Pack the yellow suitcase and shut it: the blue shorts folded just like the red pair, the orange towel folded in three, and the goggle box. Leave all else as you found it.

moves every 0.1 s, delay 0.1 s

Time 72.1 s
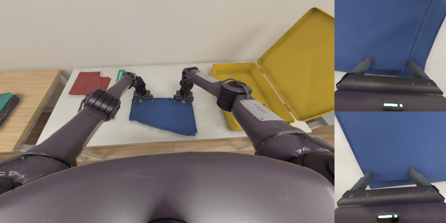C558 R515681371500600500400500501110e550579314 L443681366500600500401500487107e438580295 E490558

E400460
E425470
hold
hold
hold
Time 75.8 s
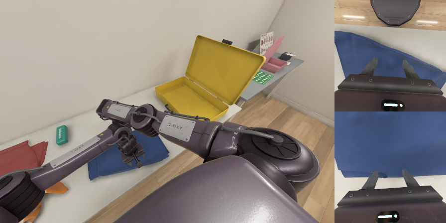C548 R428670349500600500416500446070e484573306 L455671307500600501416501445071e408581254 E465548

hold
hold
hold
L501499499
R505498496e503499504 L502499498 B501500500
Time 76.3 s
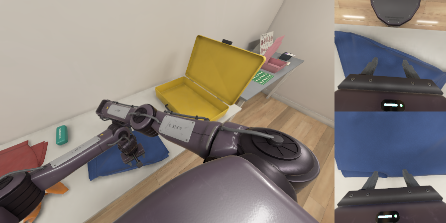C548 R428670349500600500416500446070e484573306 L455671307500600501416501446071e408581254 E465548

R506499494e506498509 L502499496 B503500500
R506499493e511498515 L502500494 B505499500
R506499491e515499520 L503500494 B507499499
R507498491500499500500e515498519 L504500493 B509499499
R508498490 L505499491 B510499499
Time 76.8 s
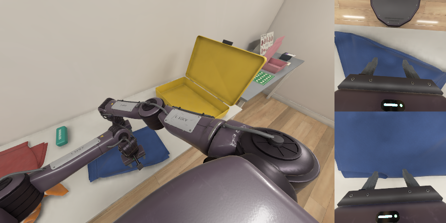C548 R429670345500600501416500446070e491572316 L456671304500600501416501446071e407582253 E465548

R507498488 L505499488 B511499499
R507498486 L506499487 B512499499
R507499486 L507500487 B512498499
R507500486 L506500487 B513498499
R507499486 L507499487 B514498499
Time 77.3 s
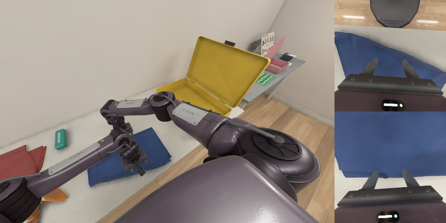C548 R433670339500600501416500445070e499572323 L459671298500600501416501446071e406583251 E465548

R507499486 L507499487 B514499499
R507500486 L506500487 B514499499
R507499486 L506499486 B514498499
R506499486 L506499487 B513498499
R507499488 L506500489 B512499499
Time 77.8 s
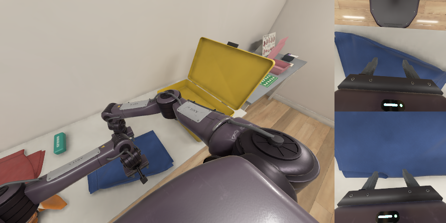C548 R436670332500600500416500445070e504573326 L462671291500600501416501446071e405585249 E465548

R506499489 L506500489 B511499499
R505499490 L505499490 B510499500
R504499491 L504499491499499500500 B509499500
R504499492500499500500 L503500492 B507499499
R503499494 L503500494500500500500 B505499499
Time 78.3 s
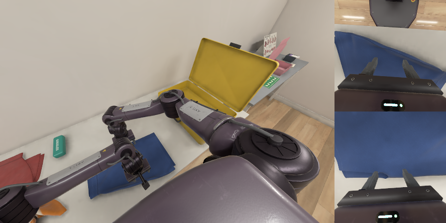C548 R438670327500600500417500445070e507574327 L465671286500600500417500445071e405586248 E465548

R503499496 L503499496e501506497 B504499500
R502499497 L502499497e501506497
hold
hold
E502501
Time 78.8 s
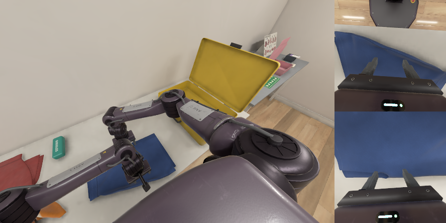C548 R439670326500600500417500445070e507574327 L465671285500600500417500445071e405588247 E465548

E518507
E548519
E580532
E602541
E606542
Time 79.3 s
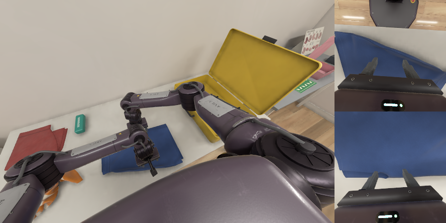C555 R468668341500600500404500470070e534572323 L482669294500600500404500471071e413586274 E481555

E590536
E558523
hold
hold
hold
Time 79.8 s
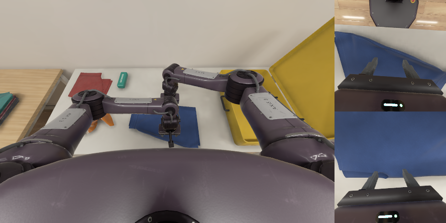C562 R504665348500600500400500502070e561569310 L503667299500600500400500503071e431584302 E500562

hold
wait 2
R500502499 L500502499
R500505500 L500505499e501497502
R500509500 L500508500e501497502
R500511500 L500510501
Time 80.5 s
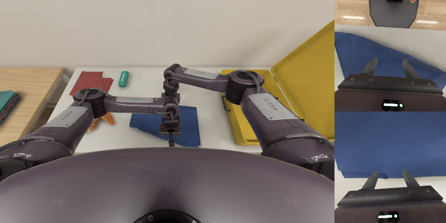C562 R504668348500600500400500502070e560571309 L503669299500600500400500503071e432583302 E500562

R500512500 L500511501
R500512501 L499511501
R500512501 L499512500
R500512501 L499512500
R499512501 L500511500
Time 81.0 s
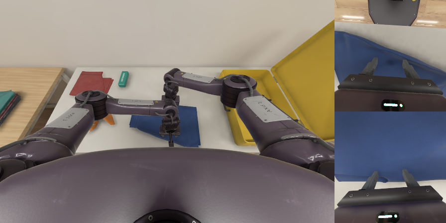C562 R504675349500600500400500502070e557574308 L503676300500600500400500503071e432586301 E500562

R500511501 L500511501
R500509500 L501509500
R500506500 L500506500
R500503500
L500500499500500500497
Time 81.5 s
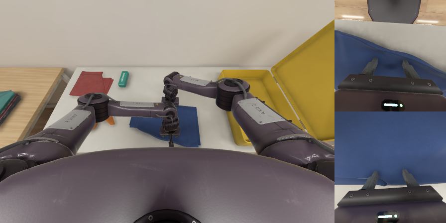C562 R504680350500600500400500502070e554576307 L503680301500600500400500503071e433587300 E500562

L500499499500500500496
L500500499500500500508
hold
hold
L500499499
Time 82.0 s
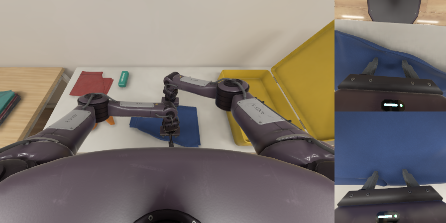C562 R504680350500600500400500502070e554576307 L503680300500600500400500503069e433587300 E500562

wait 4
R501499499
R501500500
hold
hold
hold
L500500499
R500500499 L500501499
R500501499 L500502499
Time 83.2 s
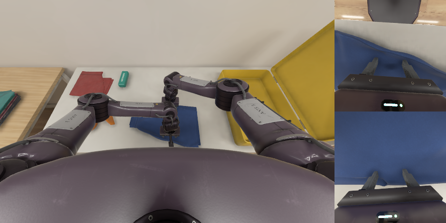C562 R504680351500600500400500502070e553576307 L503680301500600500400500503069e433587300 E500562

R500501499 L500503499
R500501499 L500503499
hold
R500501499
R500502499
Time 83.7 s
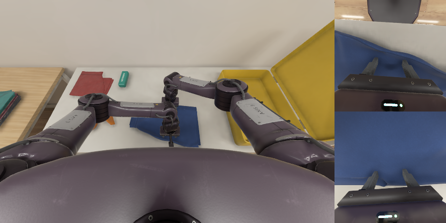C562 R504681351500600500400500502070e553577307 L503681301500600500400500503069e433588300 E500562

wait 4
R500502499500500500494 L500502499500499500494
hold
R500501499500500500494
L500503499
hold
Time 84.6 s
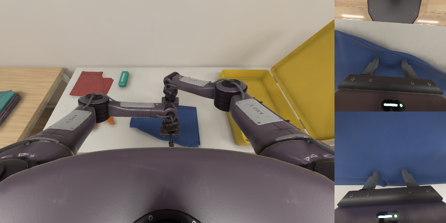C562 R504681351500600500400500502064e552577307 L503681301500600500400500502064e433588300 E500562

hold
R501502499500500500494 L499502499500500500494
hold
R501501498
hold
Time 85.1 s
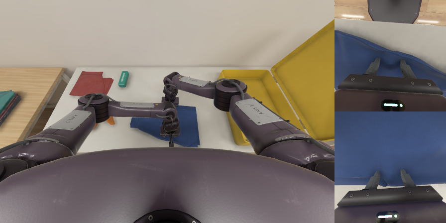C562 R504681351500600500400500502058e552577307 L503681301500600500400500502058e433588300 E500562

R501502499500500500494 L499503499500500501495
hold
hold
hold
R500502498500500500494 L500503499499500500493
hold
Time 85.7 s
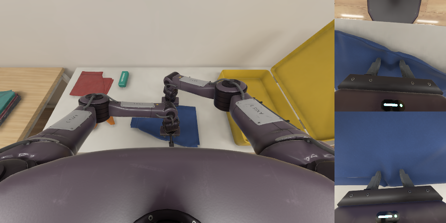C562 R504681351500600500400500502048e552577307 L503681301500600500400500502048e433588300 E500562

hold
L499502499
R501502498500500500495 L499502499500500500495
L499503499
hold
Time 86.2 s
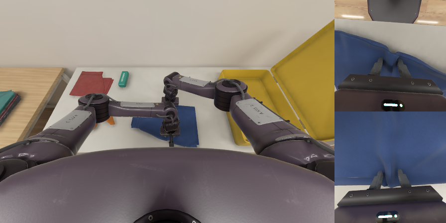C562 R504681351500600500400500502043e552577307 L503681301500600500400500502043e433588300 E500562

hold
R501501499500500500493 L499503499500500500493
hold
R501502498
hold
R501502498500500500495 L499503498500500501495
hold
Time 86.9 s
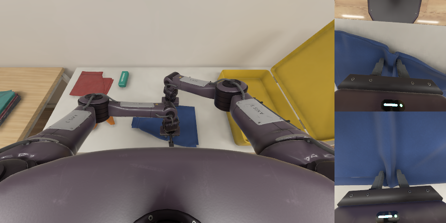C562 R504681351500600500400500502032e553577307 L503681301500600500400500502032e433588300 E500562

hold
hold
R500502499500500500493 L500503498500500500494
hold
hold
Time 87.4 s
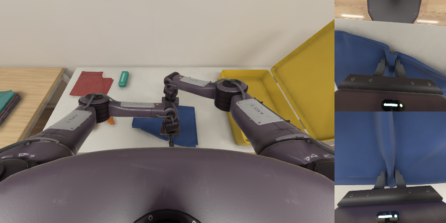C562 R504681351500600500400500502026e553577307 L503681301500600501400500502027e433588300 E500562

L499503499
R501502498500500500495 L499503499499500500493
hold
hold
hold
R501502498500500500493 L499503498500500500494
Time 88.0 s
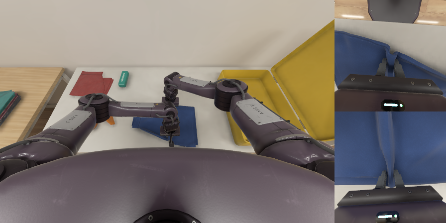C562 R504681351500600500400500502021e553577307 L503681301500600500400500502020e433588300 E500562

hold
L499503499500501500492
L499504499500500501492
R501501498500500500494 L499503498500500501497
R501502499
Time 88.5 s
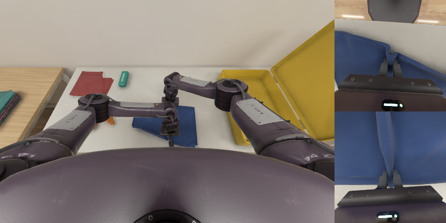C562 R504681351500600500400500502013e553577307 L503681301500600500400500502013e433588300 E500562

hold
hold
R501502498500500500493 L499503498500500500490
R501502498500500500493
hold
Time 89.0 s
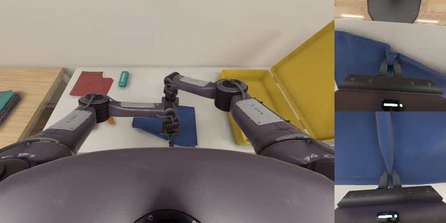C562 R504681351499600500400499502012e553577307 L503681301500600501400500503014e433588300 E500562

hold
L499503498499500500495
hold
L500503498500500500494
hold
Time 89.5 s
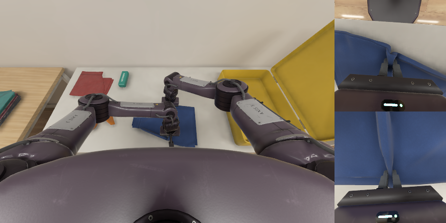C562 R504681351499600500400499502012e553577307 L503681301500600500400500502012e433588300 E500562

hold
hold
hold
hold
L499502498
hold
L500503498
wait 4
R502499499 L500501498
R502494499e496494499 L500496498e501494500
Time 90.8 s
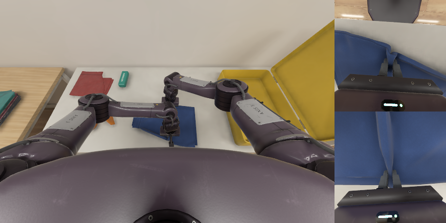C562 R504681351499600500400499502012e553577307 L503681301500600501400500502012e433588300 E500562

R501487499e495486499 L500488498e501486500
R500479498e496480500 L500480498499500500495e501480500
R500473498e499478500 L500474498500500500495e500478501
R501474498e498478500 L500474499500500500495e500478501
R501477498e497479500 L500477499e500478501
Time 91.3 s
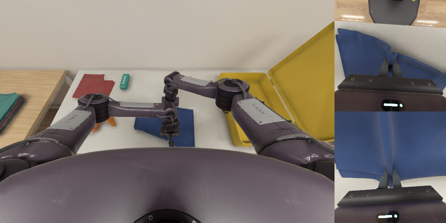C562 R504680351500600500400500502012e554576307 L503680301500600500400500503010e433588300 E500562

R501479499e496480500 L500479499e501479500
R501479499500500499495e495480500 L500479499e501479500
R500479499500500499495e495480500 L500479499e501480500
R500479499500500500495e497481500 L500480499e500481500
R500481499e497482499 L500482499e501481500
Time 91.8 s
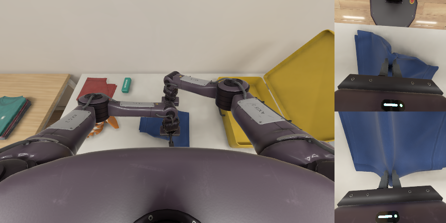C562 R504679351500600500400500502009e554576307 L503679300500600500400500502010e433587300 E500562

R500482498e496482499 L500483499e501481500
R500486498e494484498 L500486499e501482499
R500492499e494490498 L500493498e501489499
hold
R500499498501500500500 L500499499
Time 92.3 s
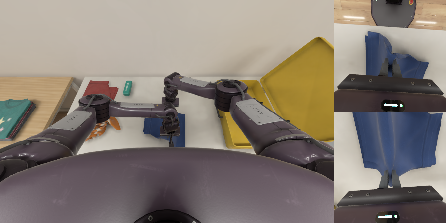C562 R504681351500600500400500502009e553577307 L503682300500600500400500502010e433588299 E500562

R500499499
hold
hold
hold
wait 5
Re497510495
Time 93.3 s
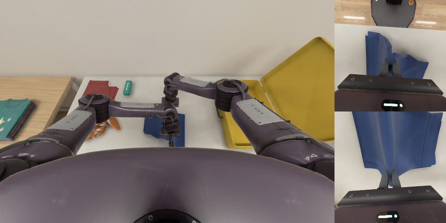C562 R504681350500600500400500502009e553577307 L503681300500600500400500502010e433588299 E500562

Re499517491
Re499517491
Re498516492
Re497516491
Re497515491
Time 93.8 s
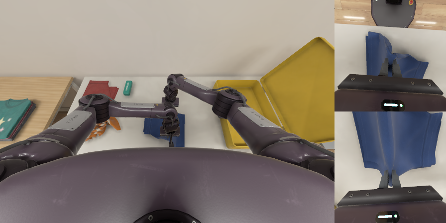C562 R504682351500600500400500502009e554587301 L503682300500600500400500502010e433588299 E500562

Re496514491
Re495514490
Re495514490
Re495513490
Re494513489
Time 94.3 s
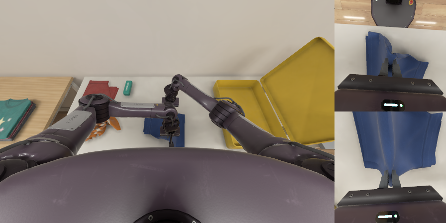C562 R504681351500600500400500502009e554595295 L503682300500600500400500502010e433588299 E500562

Re494513488
Re493513487
Re493513487
Re493512487
hold
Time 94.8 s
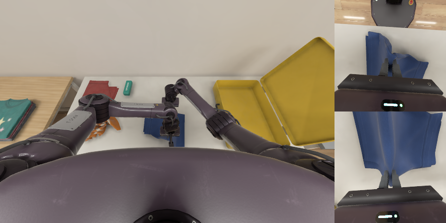C562 R504681351500600500400500502009e551603287 L503682301500600500400500502010e433588299 E500562

hold
R501499499
hold
hold
hold
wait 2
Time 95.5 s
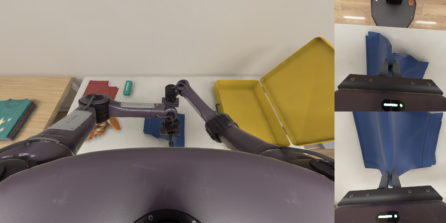C562 R504682351500600501400500502009e551604287 L503682301500600500400500502010e433588299 E500562

hold
R502496499500501501500 L501497499
R503494500500501502500 L502495500500501500500
R504492501500501504500 L504492500
R505491501500501505500e504503497 L505491500500501500500
R507489501500502506500 L505489501500502500500
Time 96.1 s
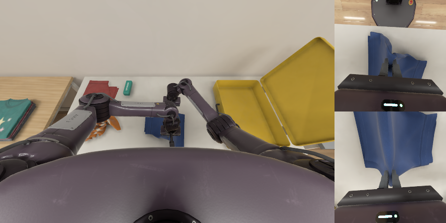C562 R506679351494600500400494504009e553605285 L504679301500600500400500504010e434587300 E500562

R507487501501502506500 L505488502500502500500
R508486502501503507500 L506486502500502500500
R510485503500503509500 L507485503500503500500
R511483504501503510500 L507484504500503500500
R512482504501503510500 L506483504500503501500e508486509
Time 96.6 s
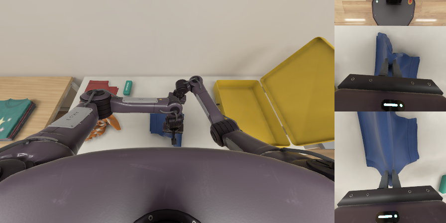C562 R511671353479598502403479509009e558607282 L508671303500600500400500509010e437584302 E500562

R514482503501504511500 L504481505501504501500e507478512
R515481504501505511500e515499498 L502481506501505501500e506475512
R516481505502507510500e529495501 L500482507500507501500e507474511
R516481505502509509500e533495500 L500482508500510502500e508473511
R517482505502510508500e528497495 L500482508500511502500e509473509
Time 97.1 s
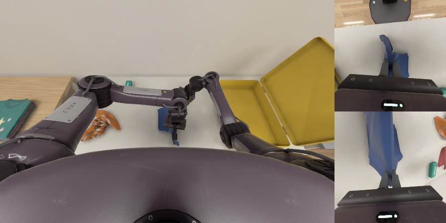C562 R519661357461592509410460519009e569607280 L509662308498600501402498521009e441571309 E500562

R517483504502511508500e524498492 L499482509501510503500e509472508
R517483504503511507500e523498491 L498482510501510503500e509472507
R517483504503511507500e522498491 L497483510501510503500e509472505
R515484503503510508500e521498490 L497485510501510503500e508473504
R513485503503510508500e519498489 L498486510501511502500e508478502
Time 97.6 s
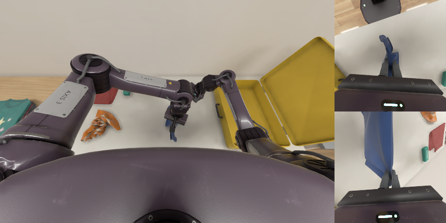C562 R529652359452585522423447534006e582606274 L508653314493600503409492540009e445555312 E500562

R512487502502511506500e514500488 L497487511502511504500e510479501
R511487501502511504500 L495487511504510505500e514476501
R510488500503511503500 L495488511505510506500e514480500
R510489500503511503500 L494488511505511506500
R509489501502511503500 L493489512505511506500e507494499
